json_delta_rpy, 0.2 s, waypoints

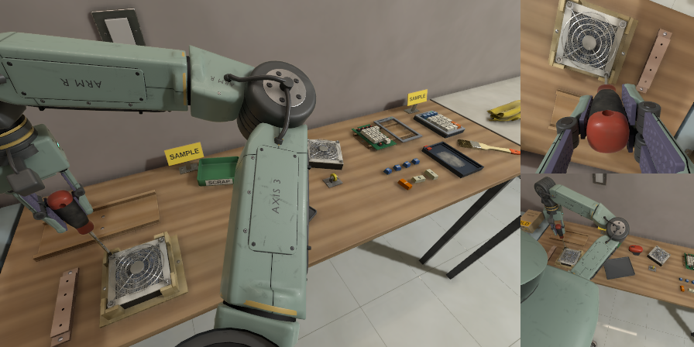R 584 194 204, -1 0 -100, -35 94 0, 31. Base. Head -20 44. Camera 233 -28 539, 68 -25 -69, -34 -94 0

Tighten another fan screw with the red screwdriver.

{"arm": {"position": {"x": 2.1, "y": 1.4, "z": -2.0}, "rotation": {"roll": 0.0, "pitch": 0.0, "yaw": -30.0}, "grip": 0.18}, "base": {"forward": -0.2, "left": 0.1, "turn_left": 0.0}}
